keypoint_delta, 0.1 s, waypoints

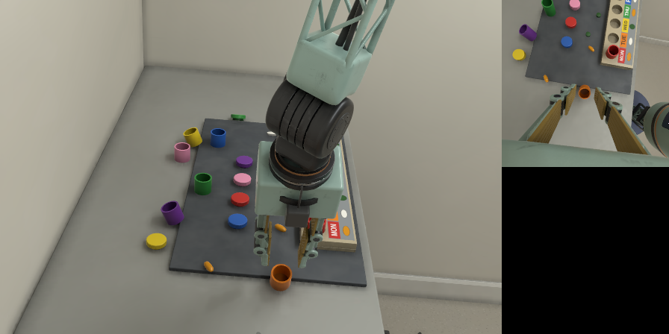R 103 676 800, 1 94 33, 100 -1 -2, 50. Base. Camera 766, 4 54 84, 100 -7 0

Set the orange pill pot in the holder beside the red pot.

R501508500499500499499501500 B500500500
